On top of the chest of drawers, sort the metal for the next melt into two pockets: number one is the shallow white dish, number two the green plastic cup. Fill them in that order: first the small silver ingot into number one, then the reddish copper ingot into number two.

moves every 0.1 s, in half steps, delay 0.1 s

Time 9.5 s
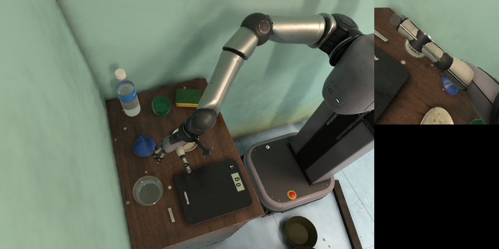C560 R485700336499599489402498482073t603504528i518589604m503590605r490590602e547628404

hold
hold
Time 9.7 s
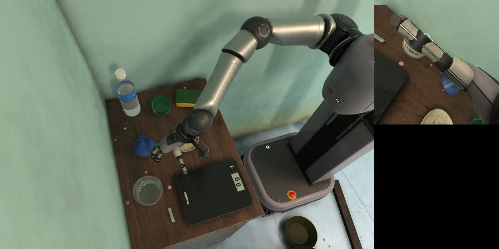C560 R484700335502599490401500484073t603504528i518589604m503590605r490590602e547629402

hold
hold
Rr500498500
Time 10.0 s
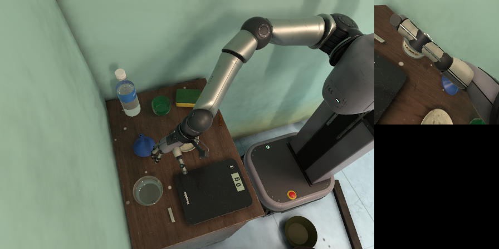C560 R484700335502599490401500484073t603504528i518589604m503590605r490589602e547629402

hold
Rr500498500
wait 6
R523494484500494500500
R542492468497488498500
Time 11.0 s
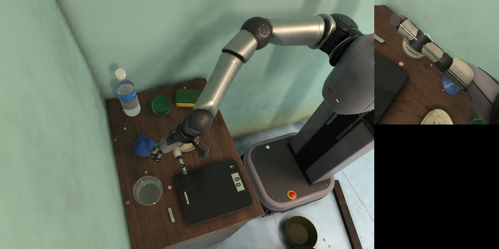C560 R484700335502599490401500484073t603504528i518589604m503590605r490588602e547629402

R559492446492478497500
R565494431490470498500e502498497
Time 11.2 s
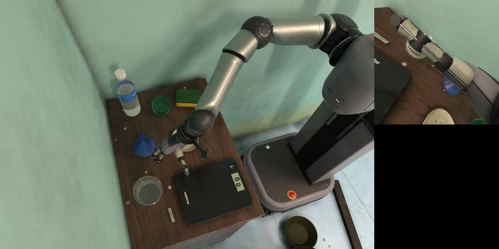C560 R487700334502599489402500482073t603504528i518589604m503590605r490588602e548628402

R563498417484464501500e501508488
R557502408482464505500e500520478
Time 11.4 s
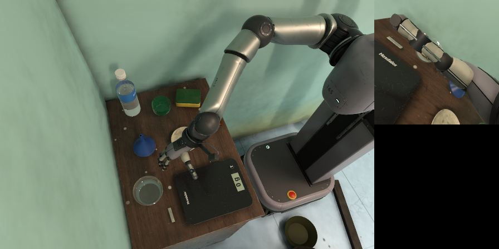C560 R492699328504599487403500475073t603504528i518589604m503590605r490588602e548628401

R548506399480466511500
R538510393477470516500
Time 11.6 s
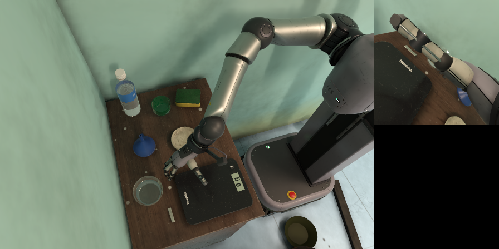C560 R496700321504598483406498465073t603504528i518589604m503590605r490588602e548629400

R527516387475476522500
R513522390475482526500
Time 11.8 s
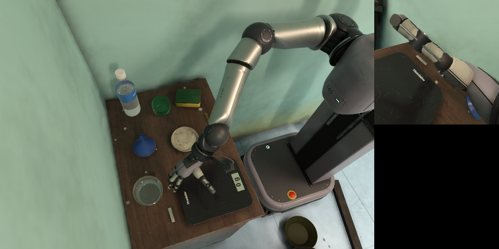C560 R500700312503597477410492457073t603504528i518589604m503590605r490588602e548631396

R500524402478488524500
R488522423485494519500
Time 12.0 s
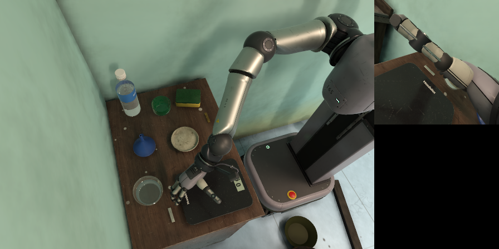C560 R501702303498596471413483453073t603503528i518589604m503590605r490588602e550634391

R485516451491498513500
hold
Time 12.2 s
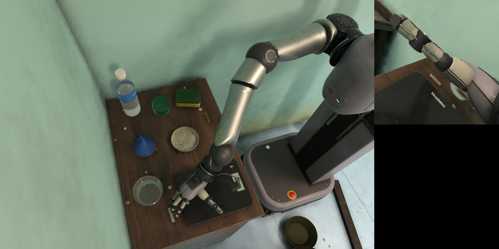C560 R500703297494594467415477452073t603503528i518589604m503590605r490588602e552639385

hold
R499498497499500502500
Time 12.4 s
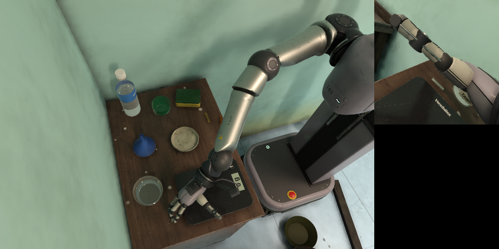C560 R499705293491593465417473452073t603503528i518589604m503590605r490588602e553642383

hold
hold
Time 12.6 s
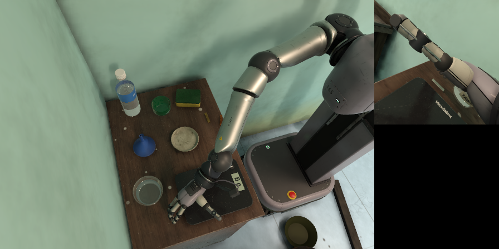C560 R498705293490593464417473452073t603503528i518589604m503590605r490588602e553643382

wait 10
Rm500511498r499509498
hold
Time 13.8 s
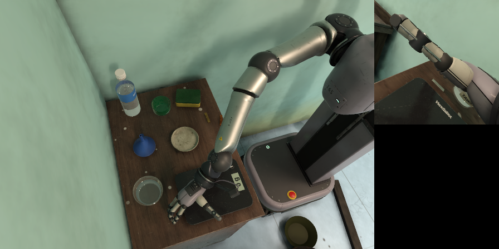C560 R498705293490593464417473452073t603503528i518589604m503590605r490588602e553643382

Rm500510498r499508498
Rm500505499
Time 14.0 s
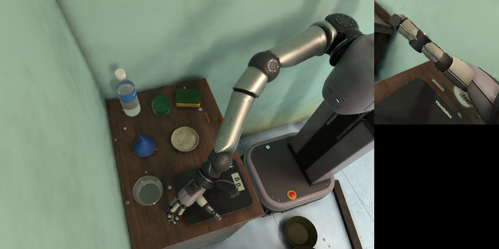C560 R498705293490593464417473452078t603503528i518589604m503599604r489596601e553643382

hold
hold
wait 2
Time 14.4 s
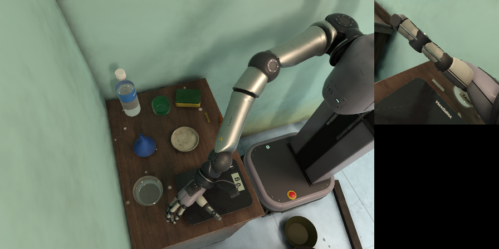C560 R498705293490593464417473452080t603503528i518589604m503603603r489597600e553643382

hold
R502518501507494497500
R502536501512488496500
R502548501512488496500
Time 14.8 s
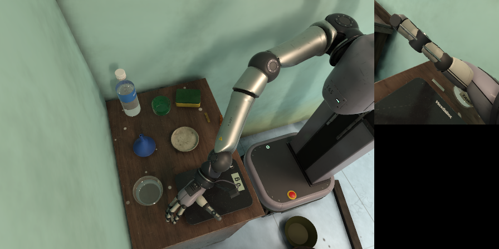C560 R498706293491593465417473451080t603503528i518589604m503603603r489597600e554643382

R503546499508490498500
R502532501
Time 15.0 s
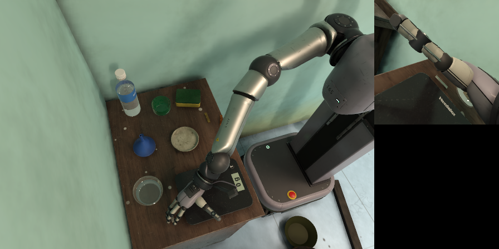C560 R498710293493595468419476447080t603503528i518589604m503603603r489597600e555646380

hold
hold
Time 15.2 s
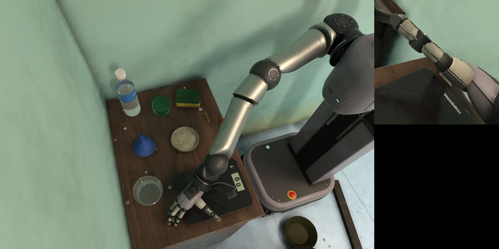C560 R499713293494595470420478445080t603503528i518589604m503603603r489597600e555649379

R503500499
R503500499
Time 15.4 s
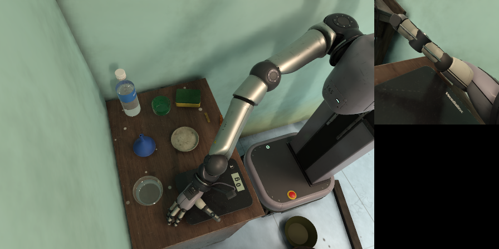C560 R498714293494595470420478445080t603503528i518589604m503603603r489597600e556649379

hold
R503500502
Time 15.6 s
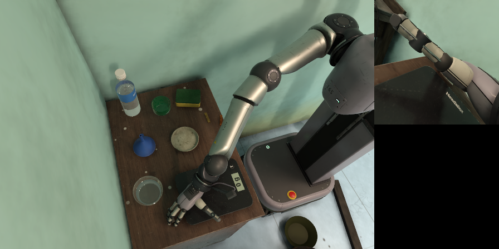C560 R499714293494595470420477445080t603503528i518589604m503603603r489597600e556649379

R504500508500502500500
R505498518i501502499r501499499
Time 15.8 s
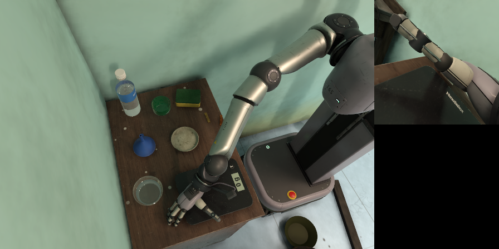C560 R499714293494595470420477445080t603503528i518589604m503603603r489597600e556649379

R503498527503504499500i501505498
R503498534503504499500i501506497
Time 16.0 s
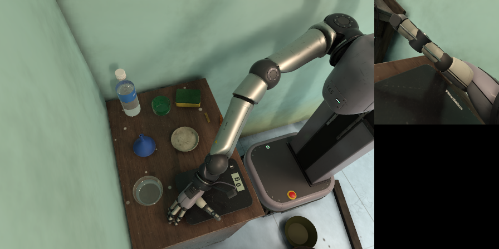C560 R499714295494595470419477445080t603503528i518589604m503603603r489597599e555648380

R503498541503506499500i500504498
R502496543501506498500i500499501r499500501
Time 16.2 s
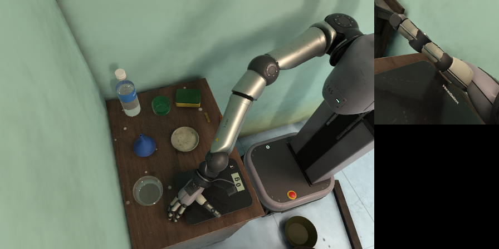C560 R499714297494595471419478446080t603503528i519593603m503603603r489597599e554646382

R502496543501506498500
R500496534i500499501
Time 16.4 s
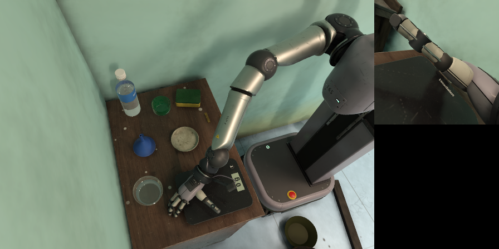C560 R499714301493596471418478448080t603503528i519591603m503603603r489597599e552643385

R502498521501502498500i499496501
R503498509
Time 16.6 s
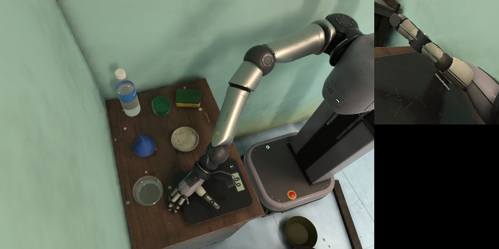C560 R499714303493596471417479448080t603503528i519591604m503603603r489597600e551642388

Ri499500500
Ri500507498
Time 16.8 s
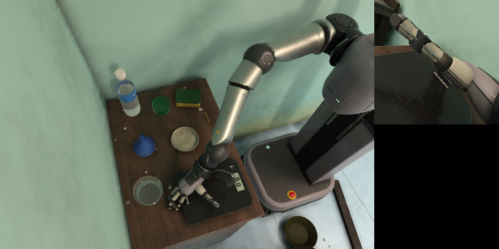C560 R499714304494596471417479449079t603503528i518587605m503603603r489597600e550641388

hold
hold
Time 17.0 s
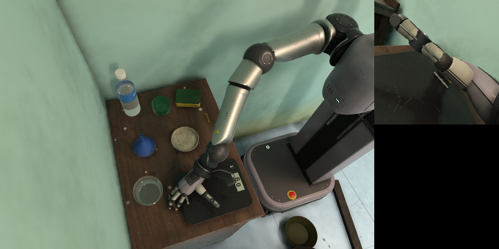C560 R499714305494596472417479449080t603503528i518590604m503603603r489597600e550641389

Rr500501500
R501498506
R498498513501502498500r501501500
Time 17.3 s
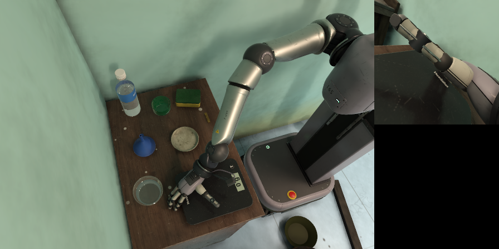C560 R499714305494596472417479449080t603503528i518591603m503603603r489597600e550641389

R495496528504504498500
R493496539505504496500r500499500
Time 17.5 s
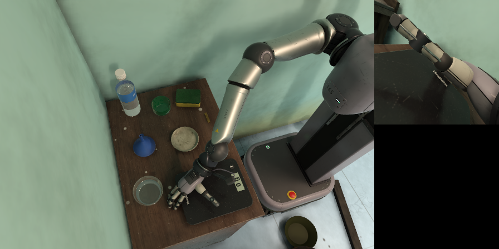C560 R499714306494596472416480449080t603503528i518592603m503603603r489598600e550641389

R489496548505504496500e487488537
R487496554505504496500e487484540
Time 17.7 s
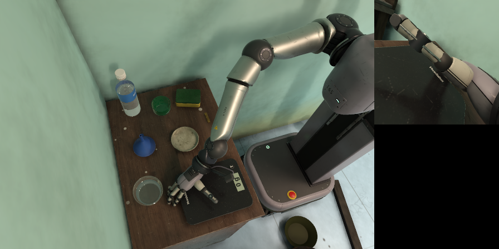C560 R498714309495596473416481450080t603503528i518592603m503603603r489598600e549640391

R486496556504504498500e486488541
R486496556504504498500
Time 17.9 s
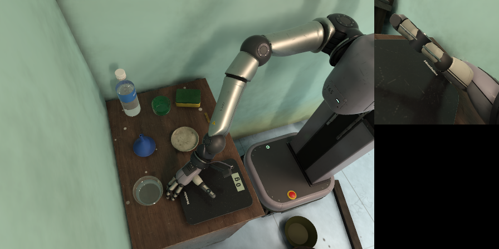C560 R497713313495597475415483450080t603503528i518592603m503603603r489597600e548639394

R487496557502506497500
R489496558503508495500
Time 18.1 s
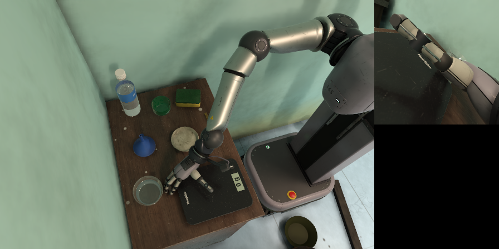C560 R495713318495597476414484451080t603503528i518592603m503603603r489597600e547637397

R490498556502508497500
R492496553504508498500
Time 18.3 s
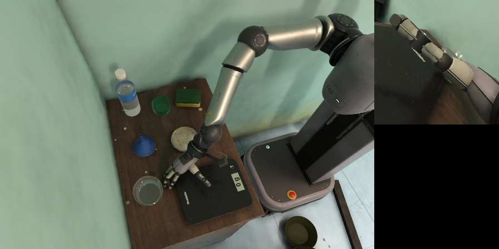C560 R495713322496597476413485453080t603503528i518592603m503603603r489597600e546636401

R495498550504508498500
R499498543502508497500
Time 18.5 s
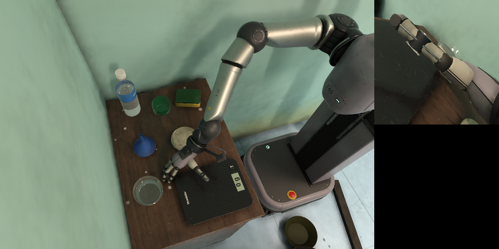C560 R493713327496597477412486455080t603503528i518592603m503603603r489597600e546635404

R500494532501506498500
R501488516m500499499
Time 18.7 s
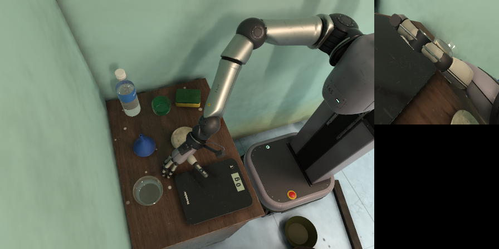C560 R493713330496597478411487456080t603503528i518592603m503603603r489597600e546634407

R500478507501504498500
R499466502503506499500
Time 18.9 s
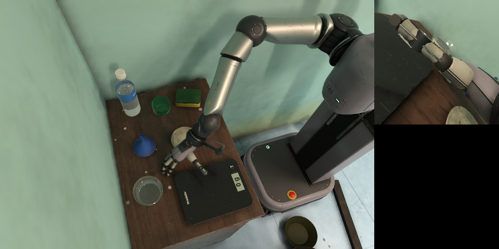C560 R493712332496597478410487457080t603503528i518592603m503602603r489597600e545633408

R493454503506512499500m500501500
R486444503509518497500
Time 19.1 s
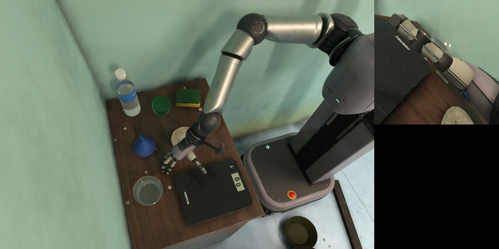C560 R493710332497598478410488459080t603503528i518592603m503602602r489597600e546631408

R477446506512526494500
R470452508514530490500
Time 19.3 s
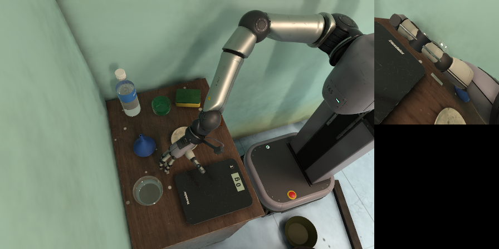C560 R491705333496598481407489464080t603503528i518592603m503603602r489597600e546628407

R464466509515528489500
R464482509514522487500
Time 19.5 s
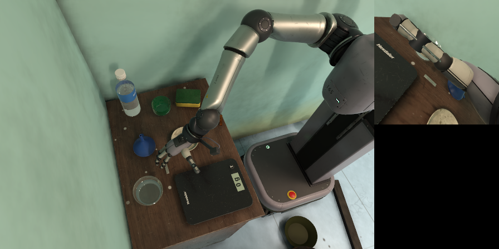C560 R489702333497599484405492470080t603503528i518592603m503603602r489597600e547626405

R473494508510516490500
hold
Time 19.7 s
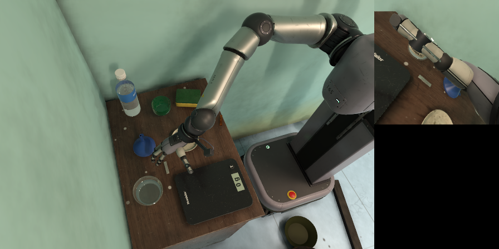C560 R486700335500599489403498477080t603503528i518592603m503603602r489597600e548627403

R494498501504504498500
hold
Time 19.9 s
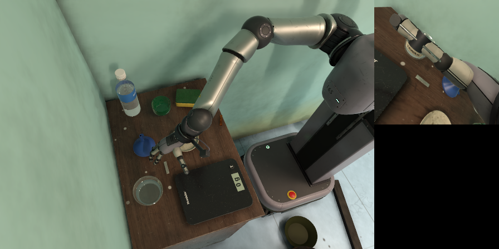C560 R484700335502600490402500480080t603503528i518592603m503603602r489597600e548628401

hold
hold
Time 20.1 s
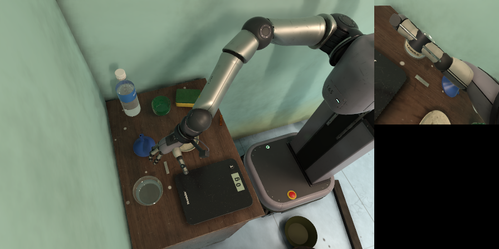C560 R484700335502600491402500480080t603503528i518592603m503603602r489597600e548628401

hold
Rt497495513i499501500m500493502r500498501
Rt484487538i498500500m500472501r500480503
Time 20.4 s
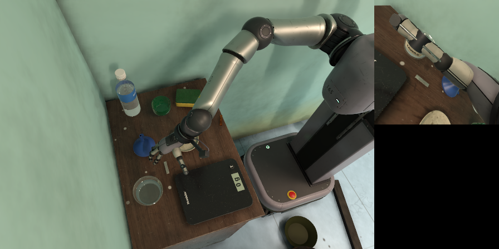C560 R484700335502600492402500480080t603503528i518592603m503603602r489597600e548629401

Rt463483557i496498501m500444485r501452494
Rt438487559i496497501m501442463r502441469
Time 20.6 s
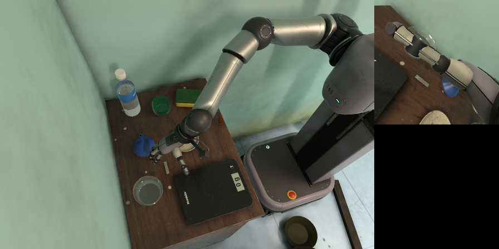C560 R484700335502600492402500480080t600498541i517592603m503594604r489593601e548629401

Rt425498542m502462463r503456455
Rt443503521r502481461
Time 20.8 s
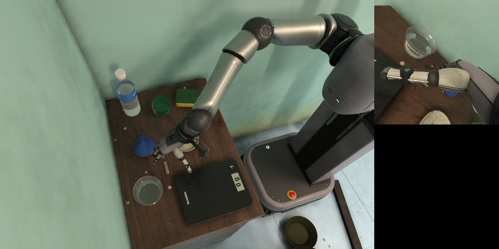C560 R484700335502600492402500480075t582488572i515591603m503562599r489565600e548628401

hold
Rt488503501m500499495
